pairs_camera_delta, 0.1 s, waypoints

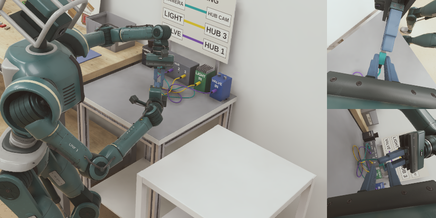R -26 -83 1965, 6 -53 85, 7 -84 -53, 26. L -20 -105 1993, -6 98 19, -100 -7 2, 14. Base. Camera 1100, 6 -85 -52

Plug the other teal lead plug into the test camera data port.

R: position x=-2 y=+15 z=-31 rotation rx=+0.0 ry=-0.5 rz=+0.8 grip=+9 | L: position x=+0 y=-6 z=+9 rotation rx=+0.3 ry=-0.1 rz=+0.1 grip=-14 | base forward=+0 left=+0 turn_left=+0.0
